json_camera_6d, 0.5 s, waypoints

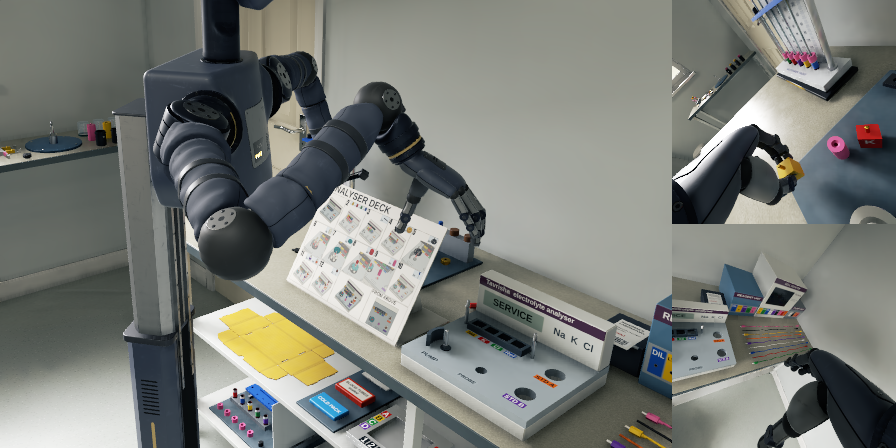R 161 9 1116, -3 92 39, 98 10 -15, 96, tips 15 -12 123, 21 106 124, 4 106 125, -13 107 122, -28 104 102. L -39 -7 2170, -3 92 39, 48 35 -80, 17, tips 16 -31 124, 24 -63 125, 7 -63 125, -10 -40 59, -21 -39 53. Base. Camera 894, 3 -92 -39
{"right": {"position": [0.161, 0.009, 1.116], "rotation": [0.174, -0.375, 0.910, 0.984, 0.095, -0.149], "gripper": 0.096, "thumb": [0.015, -0.012, 0.123], "index": [0.021, 0.106, 0.124], "middle": [0.004, 0.106, 0.125], "ring": [-0.013, 0.107, 0.122], "little": [-0.028, 0.104, 0.102]}, "left": {"position": [-0.039, -0.007, 2.170], "rotation": [0.877, -0.165, 0.451, 0.479, 0.353, -0.804], "gripper": 0.017, "thumb": [0.016, -0.031, 0.124], "index": [0.024, -0.063, 0.125], "middle": [0.007, -0.063, 0.125], "ring": [-0.010, -0.040, 0.059], "little": [-0.021, -0.039, 0.053]}, "base": [0.000, 0.000, 0.000]}

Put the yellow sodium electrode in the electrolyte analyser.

{"right": {"position": [0.161, 0.009, 1.115], "rotation": [0.174, -0.376, 0.910, 0.984, 0.096, -0.149], "gripper": 0.096, "thumb": [0.015, -0.012, 0.123], "index": [0.021, 0.106, 0.124], "middle": [0.004, 0.106, 0.125], "ring": [-0.013, 0.107, 0.122], "little": [-0.028, 0.104, 0.102]}, "left": {"position": [0.044, -0.072, 2.101], "rotation": [0.927, -0.124, 0.355, 0.375, 0.371, -0.850], "gripper": 0.002, "thumb": [0.017, -0.052, 0.117], "index": [0.022, -0.053, 0.121], "middle": [0.006, -0.051, 0.121], "ring": [-0.010, -0.041, 0.057], "little": [-0.021, -0.040, 0.052]}, "base": [0.000, 0.000, 0.000]}
